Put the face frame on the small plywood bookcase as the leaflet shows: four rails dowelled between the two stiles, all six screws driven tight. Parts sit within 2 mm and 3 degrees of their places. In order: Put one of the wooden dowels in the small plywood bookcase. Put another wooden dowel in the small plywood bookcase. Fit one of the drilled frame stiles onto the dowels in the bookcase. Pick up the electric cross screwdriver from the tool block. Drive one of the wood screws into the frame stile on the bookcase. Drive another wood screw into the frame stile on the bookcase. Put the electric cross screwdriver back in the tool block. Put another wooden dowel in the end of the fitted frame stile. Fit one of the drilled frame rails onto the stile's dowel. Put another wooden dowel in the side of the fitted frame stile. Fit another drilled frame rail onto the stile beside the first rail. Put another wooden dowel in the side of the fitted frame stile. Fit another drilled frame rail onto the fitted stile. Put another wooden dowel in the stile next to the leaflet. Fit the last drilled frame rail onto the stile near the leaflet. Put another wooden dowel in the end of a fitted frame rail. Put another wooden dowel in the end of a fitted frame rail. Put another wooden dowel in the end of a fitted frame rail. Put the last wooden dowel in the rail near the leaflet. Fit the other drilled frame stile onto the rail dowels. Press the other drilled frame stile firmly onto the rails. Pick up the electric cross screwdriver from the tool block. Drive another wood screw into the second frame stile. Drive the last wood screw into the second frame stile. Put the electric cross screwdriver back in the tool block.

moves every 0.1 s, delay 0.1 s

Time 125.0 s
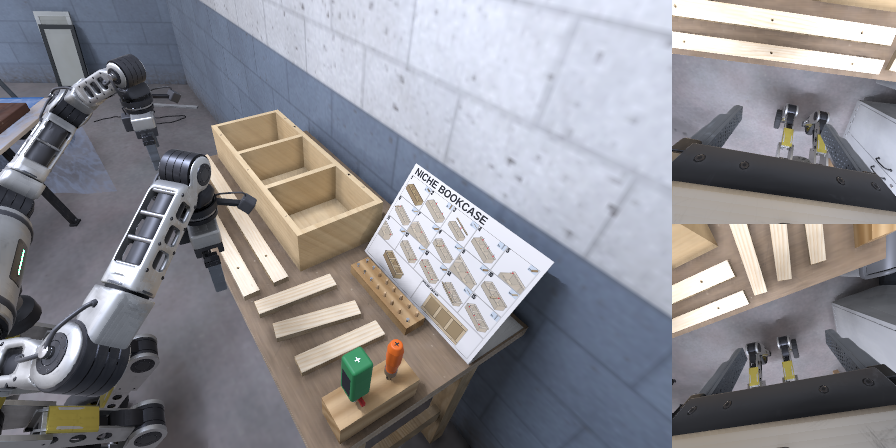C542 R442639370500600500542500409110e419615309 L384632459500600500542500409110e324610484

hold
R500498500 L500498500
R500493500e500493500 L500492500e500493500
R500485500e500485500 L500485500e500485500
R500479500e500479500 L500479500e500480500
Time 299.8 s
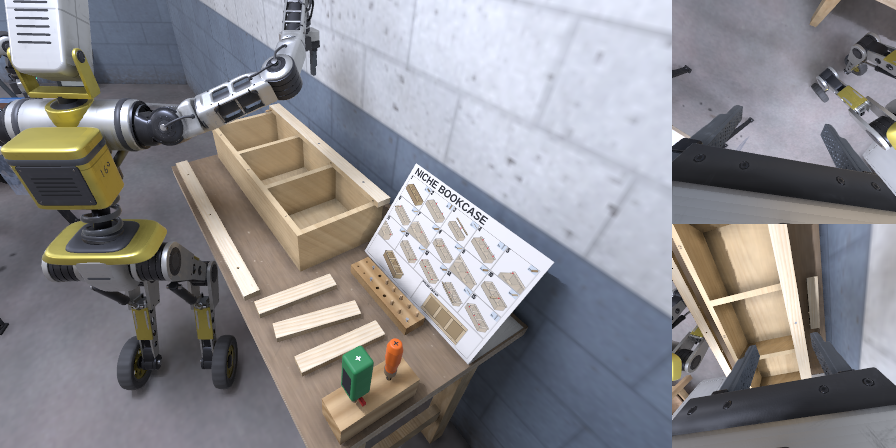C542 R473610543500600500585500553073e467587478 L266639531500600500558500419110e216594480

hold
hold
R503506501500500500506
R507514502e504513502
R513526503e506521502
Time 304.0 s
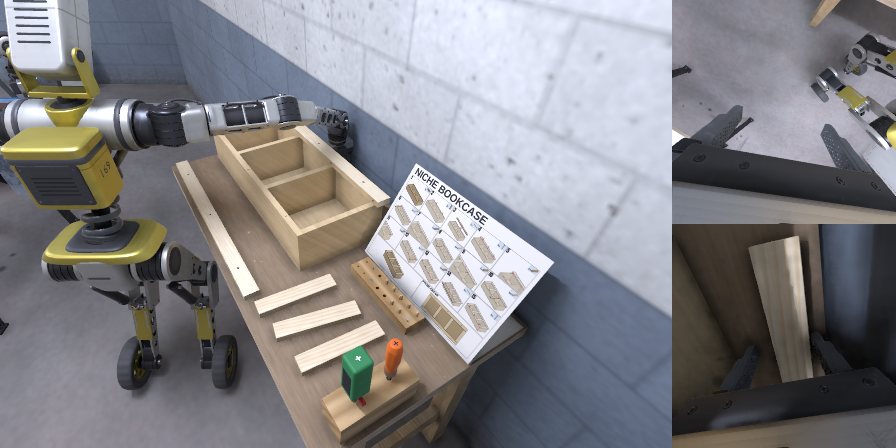C542 R502704552500600500585500553058e464619498 L266639531500600500558500419102e216594480

R500500500500500499490 L500500500500500500460
R500500500500500500490 L500500500500500500460
R500500499500500500490 L500500500500500500468
hold
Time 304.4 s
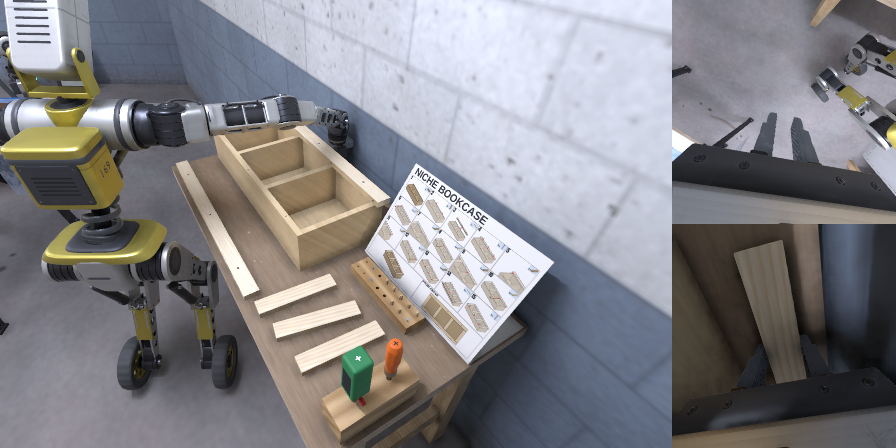C542 R501704551500600500585500553044e464619498 L266639531500600500558500419021e216594480

R500500500
hold
hold
L501500501500501500500
R500497500 L505500504500505500500
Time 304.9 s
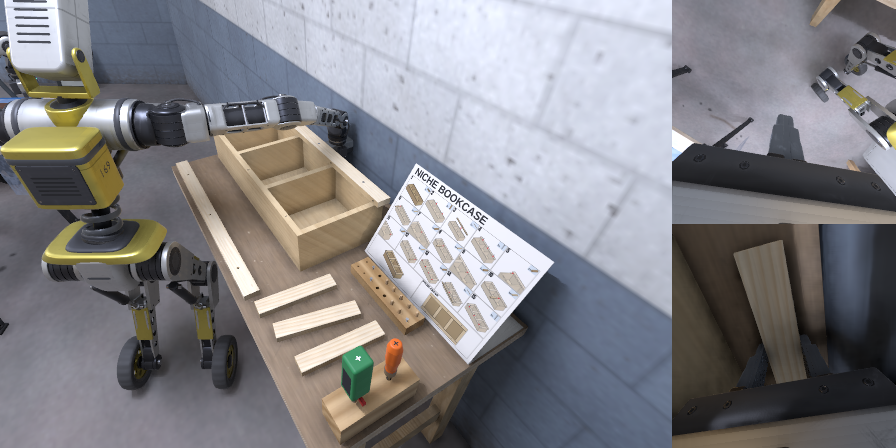C542 R501704551500600500585500553044e464619498 L266639531500600500558500419000e216594480

R500493500 L511500507500511500500
R500484500 L520501513500520500500
R500476500 L527501518500528500500
R501469500 L531501521500532500500
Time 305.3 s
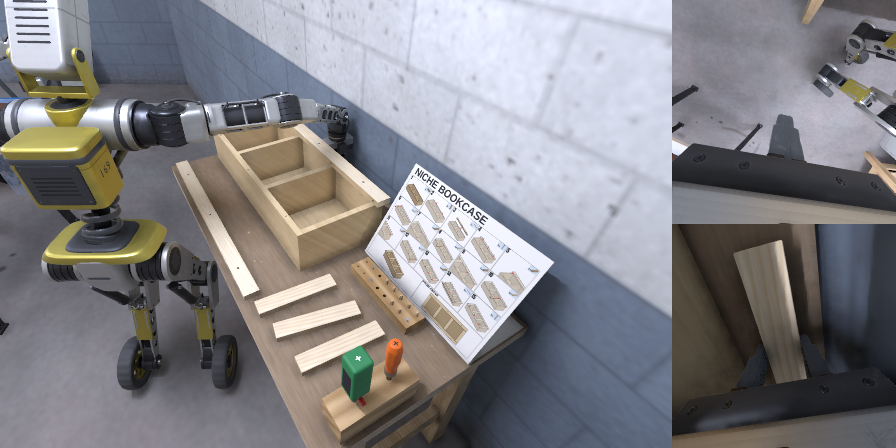C542 R501699551500600500585500553044e465617496 L273640536500600500538500408000e219591485

R500465500 L532501522500533500500e522484532
R500464500 L532502522500533500500e524486531
R500464500 L532502522500533500500e525490530
R500464500e502487493 L532501522501533499500e525494529
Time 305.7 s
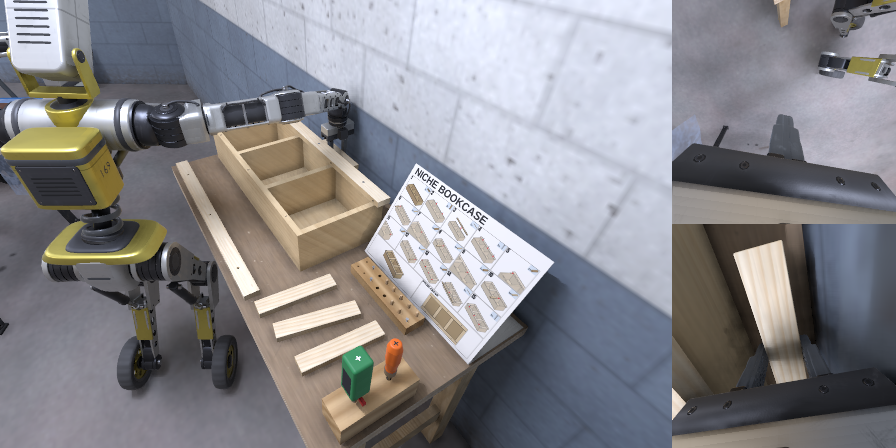C542 R502684551500600500585500553044e467611491 L287640545500600499489499401000e229584499

R500463500 L532501522501533499500e526497528
R500463499 L531501522500532500500e527499527
R499465500 L529501520500530500500e526500524
R490470503500503500500 L523501515501523500500
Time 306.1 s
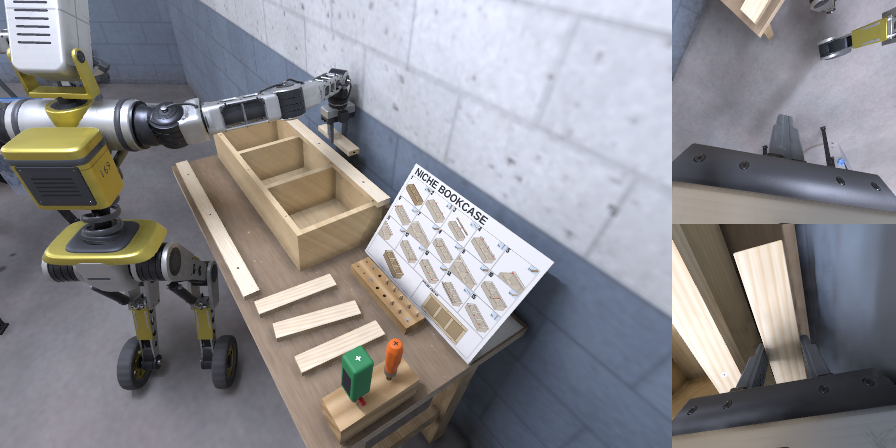C542 R502668551500600500585500552044e468606488 L300641555500600499443499418000e240582512

R479476507500507500500 L514501510501515500500
R465486512500511500500 L506500505500508499500
R452493517500515501500
R444498520500517501500
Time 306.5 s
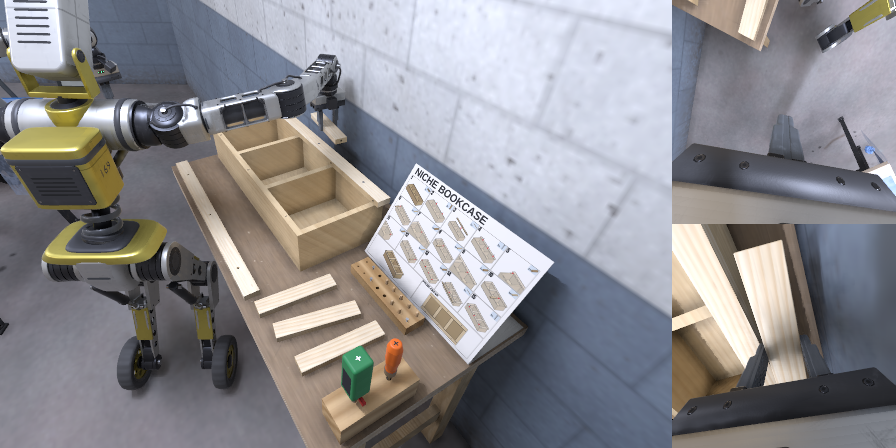C542 R490659555500600500591499541044e469604486 L306641559500600499428500431000e247583518

R442499520500518501500e495492512
R442500520500519501500 L500500500
R442499520500519500500
R442500520500519500500
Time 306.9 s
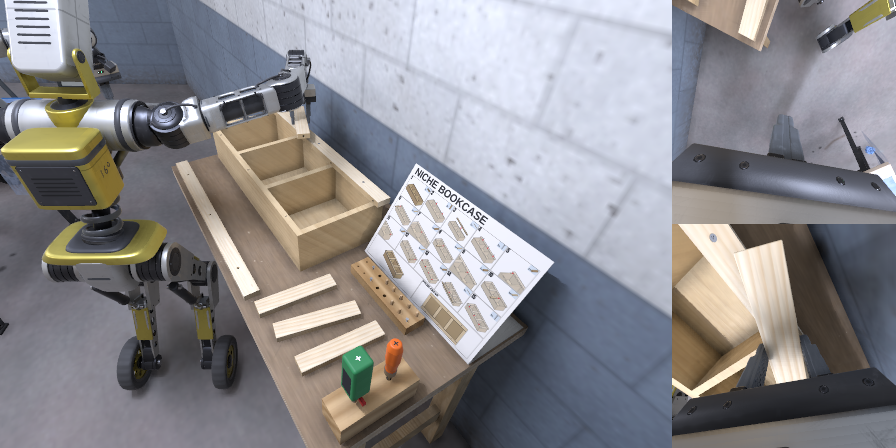C542 R465659564500600500599500515044e467601490 L306641559500600500428500431000e247583518

R442500520500519501500
R442499520500519501500e483490527
R443499519500518501500e479487530
R443499520500518500500
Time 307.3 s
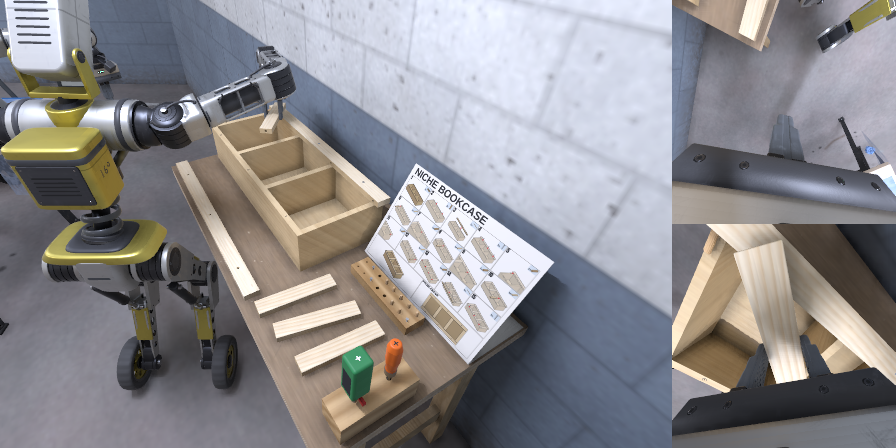C542 R439659573500600500599500486044e460598502 L306641559500600500428500431000e247583518

R443499520500519500500
R442500520500519501500
R443499520501519501500e466493530
R443499520501518500500e462493529
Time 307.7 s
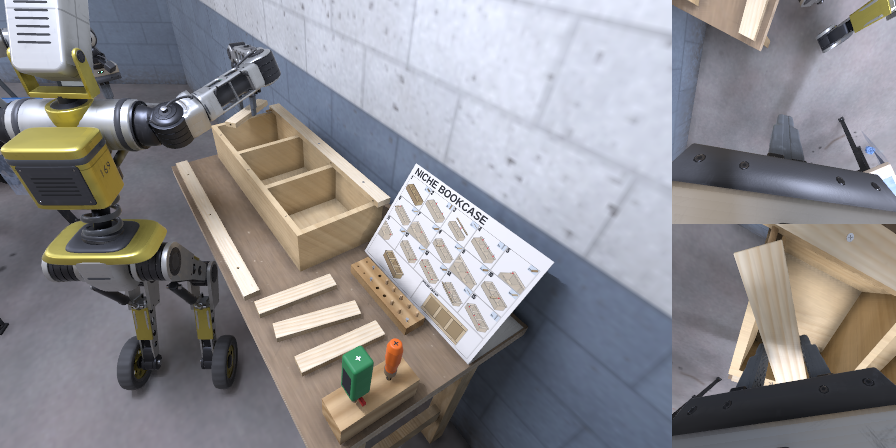C542 R414659581500600499591500459044e448594516 L306641559500600500428500431000e247583518

R443499519501518500500e459496528
R444500519500518500500e457500525
R449500518500517501500e458502522
R461499513501512501500
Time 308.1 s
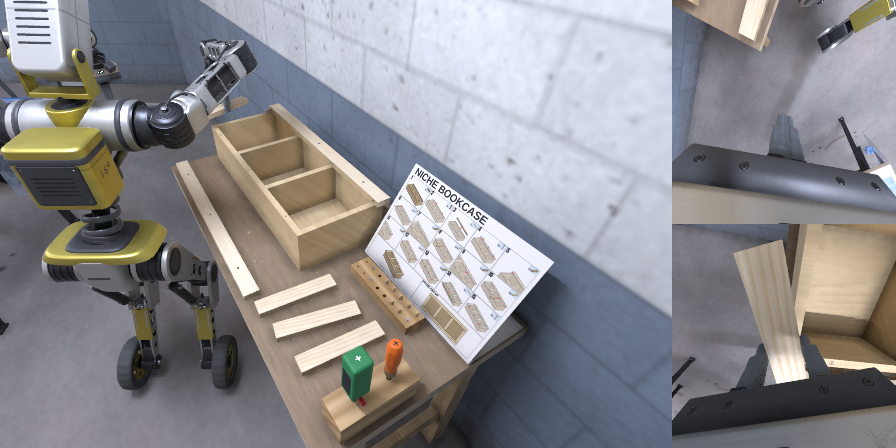C542 R389659589500600500577500436044e430592528 L306641559500600500428500431000e247583518

R475499508501508500500
R489499504
R497500502
hold
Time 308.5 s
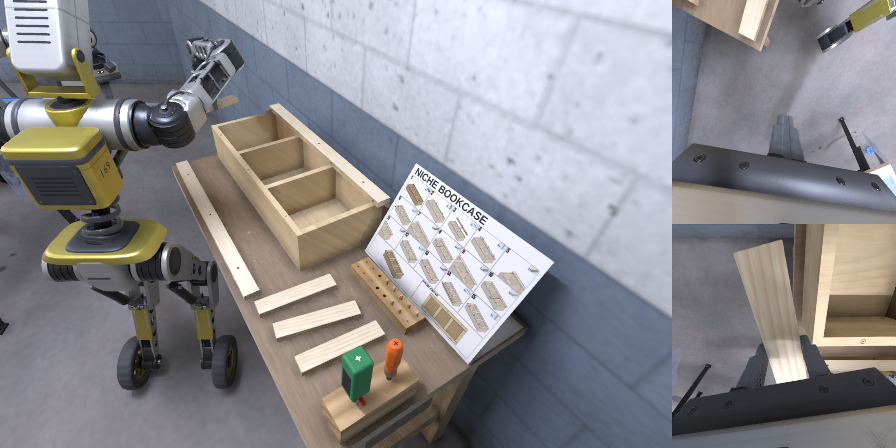C542 R380658593500600500570500428044e419593533 L306641559500600500428500431000e247583518

hold
hold
hold
R501499500
hold
R501500500
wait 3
B500500495
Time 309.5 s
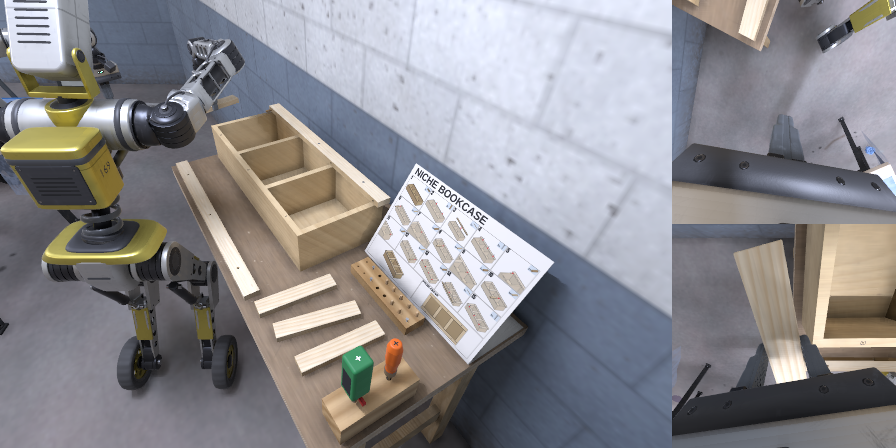C542 R380659593500600500570500428044e420593533 L306641559500600500428500431000e247583518

B500500481
R501499500 L501500500 B500500463
B500500449
R502500500 B500500445
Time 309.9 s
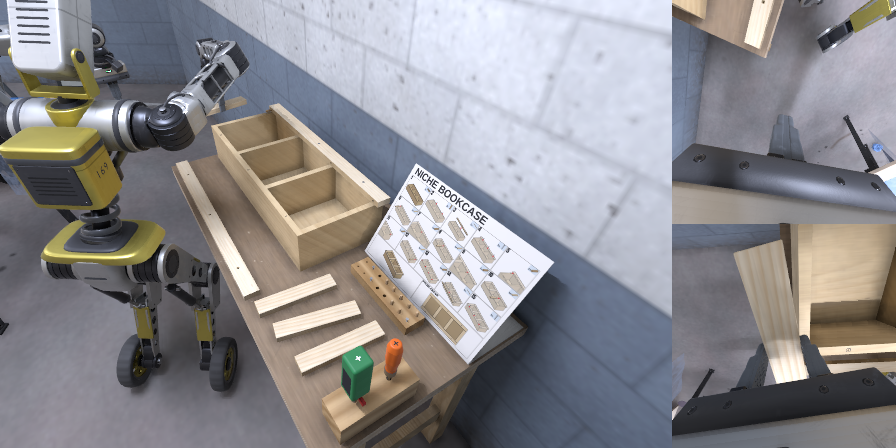C542 R391658589500600500564500423044e424593528 L314641561500600500423500436000e251583523

B500500451
L500500500 B500500465
R498499500 B500500484
L498500500
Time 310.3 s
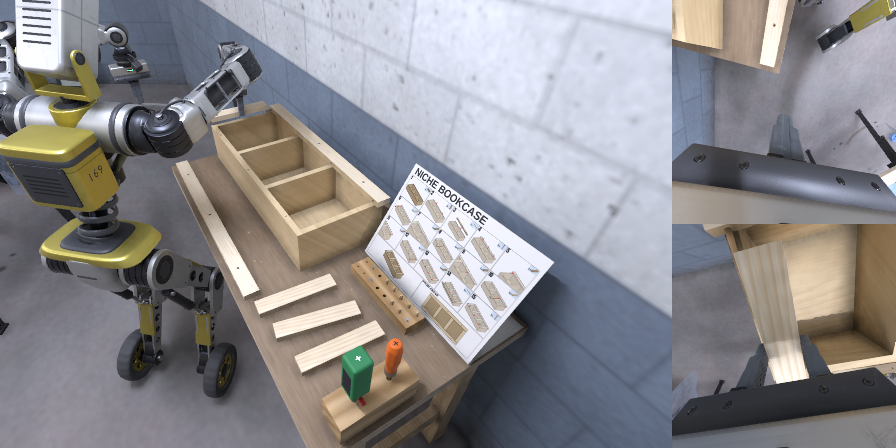C542 R409659582500600501553501415044e435593515 L330641564500600500415500447000e262583536

R498499501
hold
L501500500
hold
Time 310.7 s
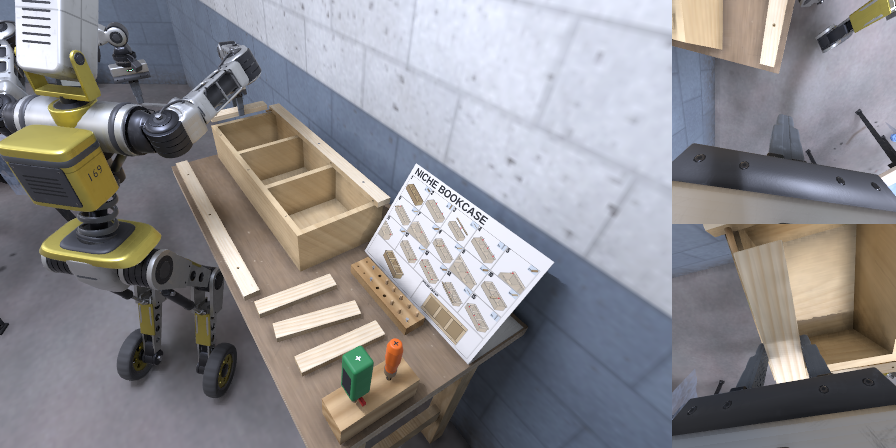C542 R408658582500600500554500416044e435593515 L329641564500600500415500447000e262583536

hold
R500504500 L506503502
R500509500 L513506505
R500511499 L523511509
R500510499500501500500 L531516513
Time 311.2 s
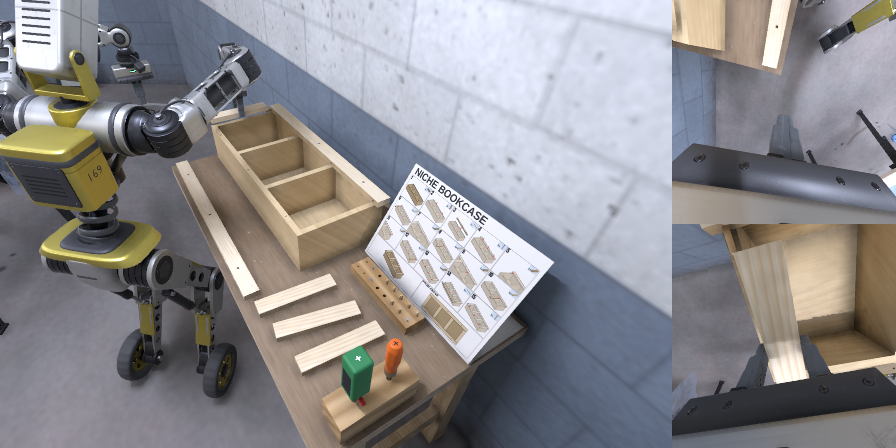C542 R408660582500600500554500416044e435594515 L332642565500600500415500447000e265583537

L537519515
R500502500 L539519516e542509511
L538519516e542509508
L535517514
